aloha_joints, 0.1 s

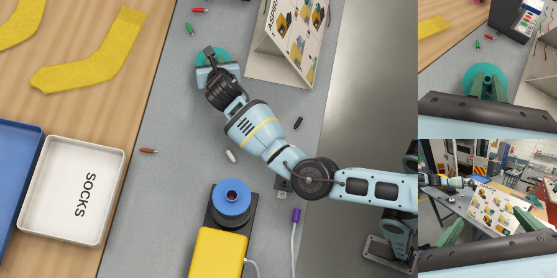R joints 31 51 65 143 -66 88 -20, 308 -340 374, 72 63 -29, 69 -61 39, 110. L joints 92 14 -58 47 -93 47 -42, 749 63 54, 44 -64 -63, -82 -57 0, 19. Torso joints 396. Base. Camera 381 831 1638, 16 -33 -93, -90 -43 -1
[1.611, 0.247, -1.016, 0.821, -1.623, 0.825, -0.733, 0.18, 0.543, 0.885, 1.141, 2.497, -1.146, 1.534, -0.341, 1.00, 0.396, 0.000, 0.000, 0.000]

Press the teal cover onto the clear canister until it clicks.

[1.629, 0.332, -1.053, 0.985, -1.702, 0.818, -0.525, 0.11, 0.543, 0.885, 1.142, 2.497, -1.146, 1.534, -0.340, 1.00, 0.396, 0.000, 0.000, 0.000]
